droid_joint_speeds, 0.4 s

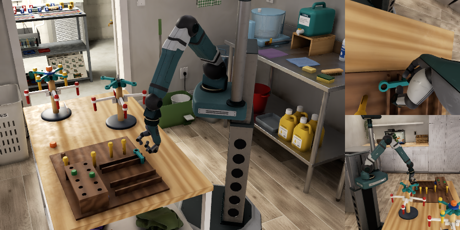R joints -59 36 112 22 -117, 341 404 73, 67 7 -74, -74 15 -65, 14, tips 17 26 106, 17 68 108, 6 43 74. Torso joints 668. Base. Camera -40 1785 978, 15 -88 -46, -98 -17 0

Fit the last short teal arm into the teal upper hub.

[0.03, 0.06, -0.07, 0.30, -1.32, 0.85, 0.000, 0.000, 0.000, 0.000, 0.000, 0.000, 0.000, 0.000, 0.000, 0.000, 0.000, 0.000, 0.000]
